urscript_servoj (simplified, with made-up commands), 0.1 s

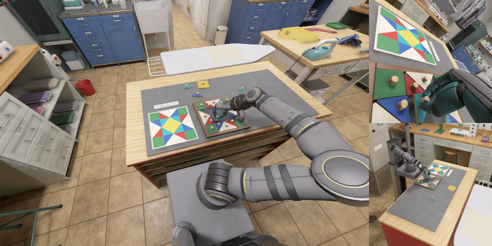R joints 123 47 97 124 -14 47 -63, 367 -132 58, 5 3 -100, 75 66 5, 8, tips 13 29 104, 18 50 105, 3 49 106. Torso joints 492. Base. Head -14 54. Camera 9 140 574, 56 -14 -81, -25 -97 0
servoj([2.1389, 0.8272, 1.6950, 2.1633, -0.2358, 0.8220, -1.1013])
rq_move(230)
set_thumb([0.013, 0.029, 0.104])
set_index([0.018, 0.050, 0.105])
set_middle([0.003, 0.049, 0.106])
set_torso([0.492])
set_base([0.000, 0.000, 0.0000])
set_head([-0.2498, 0.9507])

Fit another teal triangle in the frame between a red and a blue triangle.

servoj([2.1309, 0.8434, 1.6602, 2.1920, -0.2537, 0.7872, -1.1213])
rq_move(241)
set_thumb([0.013, 0.030, 0.104])
set_index([0.018, 0.048, 0.105])
set_middle([0.003, 0.047, 0.105])
